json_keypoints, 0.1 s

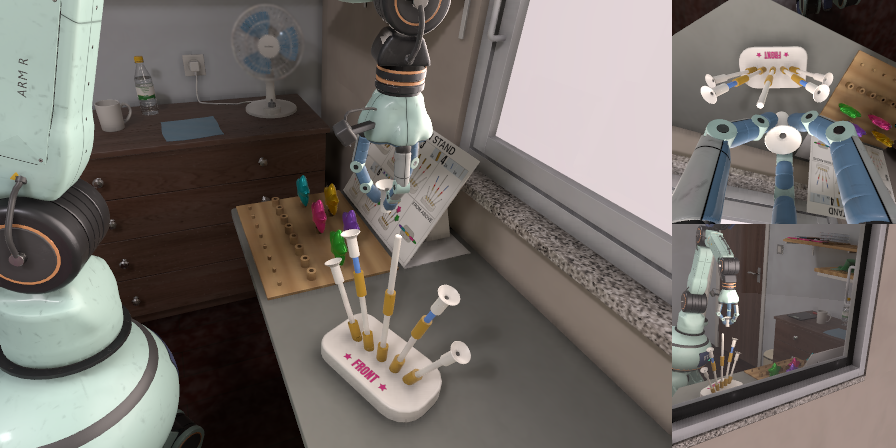R 310 -283 355, 0 1 -100, 63 77 1, 11, tips 0 -16 146, 11 6 146, -10 7 146. Base. Camera -148 -546 652, 66 51 -56, 62 -78 3
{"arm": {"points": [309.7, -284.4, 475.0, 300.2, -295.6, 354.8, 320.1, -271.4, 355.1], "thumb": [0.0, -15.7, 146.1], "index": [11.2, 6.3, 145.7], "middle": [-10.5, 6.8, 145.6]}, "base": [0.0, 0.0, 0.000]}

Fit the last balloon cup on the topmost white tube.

{"arm": {"points": [303.1, -306.6, 478.4, 296.9, -314.5, 358.4, 309.5, -299.0, 358.4], "thumb": [0.0, -7.1, 142.1], "index": [2.8, -0.3, 140.7], "middle": [-1.3, 0.7, 140.0]}}
